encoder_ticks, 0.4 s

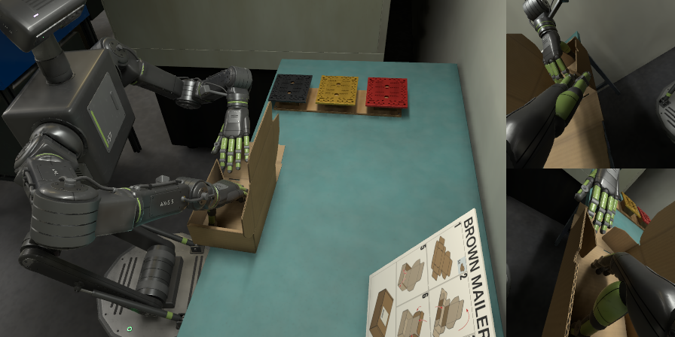R joints -55 130 30 126 82 -13 9, 383 -151 866, 2 3 -100, 47 88 3, 96, tips 15 -10 122, 21 106 124, 4 101 126, -13 107 122, -28 105 102. L joints 33 27 -28 110 80 -92 -43, 386 69 869, -2 -14 -99, 9 99 -15, 29, tips 55 -104 74, 26 -143 96, 4 -154 102, -18 -145 97, -39 -120 88. Torso joints 374. Base. Camera 579 -836 1690, -11 71 -69, 99 5 -11
1417,3532,2389,3480,2986,1901,2154,96,15,-10,122,21,106,124,4,101,126,-13,107,122,-28,105,102,2424,2354,1728,3298,2960,1003,1558,29,55,-104,74,26,-143,96,4,-154,102,-18,-145,97,-39,-120,88,374,0,0,2048

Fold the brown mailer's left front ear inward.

1403,3544,2387,3472,2986,1896,2157,96,17,-8,123,21,106,124,4,111,126,-13,107,121,-28,105,102,2426,2353,1727,3297,2961,1002,1555,29,55,-104,75,29,-142,98,5,-154,101,-18,-145,97,-40,-123,85,374,0,0,2048
